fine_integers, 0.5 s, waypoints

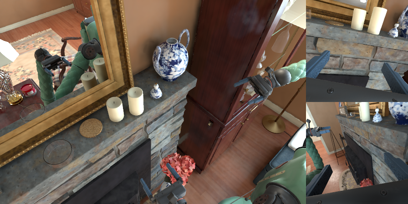R 494 -10 1413, 36 91 -21, 93 -36 4, 110. L 476 577 1376, 99 -15 -8, -15 -99 -2, 110. Camera 237 808 2219, 48 -42 -77, -65 -76 1
49422,-995,141334,-16487,-11787,-13654,11000,47625,57739,137555,22315,-1884,20694,11000

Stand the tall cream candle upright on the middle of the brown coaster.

49383,-1032,141258,-16480,-11782,-13663,11000,49766,53536,146177,24078,-171,19642,10700
